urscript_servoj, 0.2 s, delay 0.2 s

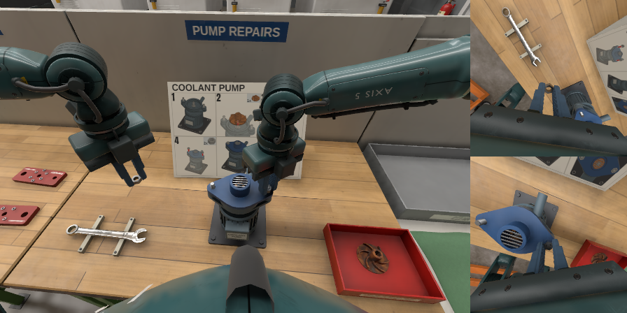R joints 109 23 -111 110 -77 73 50, 386 -55 170, -1 0 -100, 53 -85 0, 16. L joints 119 57 -114 124 -76 82 110, 364 219 214, -1 0 -100, 72 -69 0, 16. Torso joints 451. Base. Head 3 45. Camera 110 4 532, 71 4 -70, 5 -100 0
servoj([1.9038, 0.4077, -1.9341, 1.9233, -1.3389, 1.2674, 0.8678]) # right
rq_move(218) # right
servoj([2.0846, 0.9875, -1.9982, 2.1722, -1.3265, 1.4274, 1.9141]) # left
rq_move(218) # left
set_torso([0.451])
set_base([0.000, 0.000, 0.0000])
set_head([0.0498, 0.7804])

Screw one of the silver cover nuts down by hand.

servoj([1.9702, 0.3806, -2.0041, 1.9193, -1.2915, 1.2057, 1.8008]) # right
rq_move(255) # right
servoj([2.0861, 0.9866, -1.9967, 2.1698, -1.3233, 1.4298, 1.9124]) # left
rq_move(255) # left
set_torso([0.450])
set_base([0.000, 0.000, -0.0001])
set_head([0.0492, 0.7792])
